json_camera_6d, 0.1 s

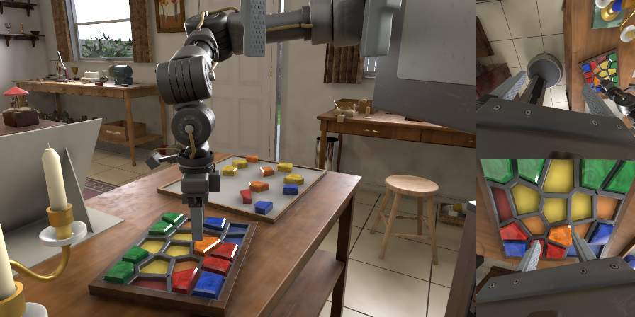R -79 135 671, 0 96 29, -5 -29 95, 61. L 54 -95 269, 0 96 29, -64 -22 73, 110. Base. Camera 406, 0 -96 -29
{"right": {"position": [-0.079, 0.135, 0.671], "rotation": [-0.999, 0.019, -0.048, -0.051, -0.292, 0.955], "gripper": 0.061}, "left": {"position": [0.054, -0.095, 0.269], "rotation": [-0.768, 0.189, -0.612, -0.641, -0.225, 0.734], "gripper": 0.110}, "base": [0.000, 0.000, 0.000]}

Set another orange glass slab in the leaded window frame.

{"right": {"position": [-0.066, 0.116, 0.733], "rotation": [-0.993, -0.031, 0.110, 0.114, -0.291, 0.950], "gripper": 0.061}, "left": {"position": [0.054, -0.095, 0.269], "rotation": [-0.768, 0.189, -0.612, -0.641, -0.224, 0.734], "gripper": 0.110}, "base": [0.000, 0.000, 0.000]}
